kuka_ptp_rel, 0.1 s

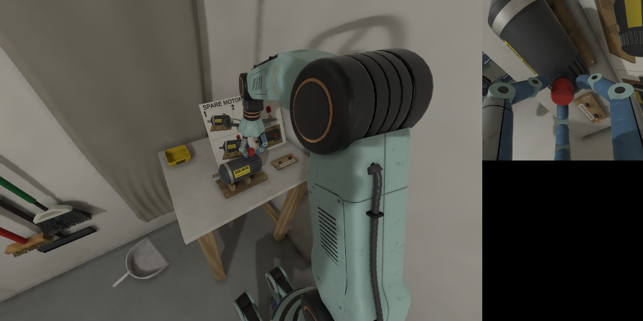R joints 17 12 88 3 70 51, 460 -134 143, -1 0 -100, 37 -93 0, 42, tips 0 -29 147, 25 14 146, -25 15 146. Torso joints 153. Base. Head -32 43. Camera 53 166 558, 62 -39 -68, -53 -85 0

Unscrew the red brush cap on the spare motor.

PTP_REL {A1 0.02, A2 -0.05, A3 0.07, A4 0.10, A5 0.02, A6 11.01}
GRIP(42.0)
